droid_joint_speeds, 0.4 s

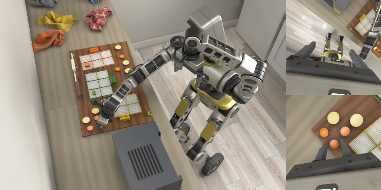R joints 72 7 -43 53 21 -106 -103, 631 -192 48, 23 -33 -91, -82 -57 0, 40. L joints 159 15 -114 66 -28 115 -129, 330 88 429, 0 0 -100, 0 -100 0, 110. Torso joints 337. Base. Camera 997 606 1330, -40 -48 -78, -77 64 0

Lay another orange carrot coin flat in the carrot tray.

[-0.07, 0.00, -0.02, -0.01, -0.02, 0.08, 0.02, 0.75, 0.00, 0.00, 0.00, 0.00, 0.00, 0.00, 0.00, 0.00, 0.000, 0.000, 0.000, 0.000]
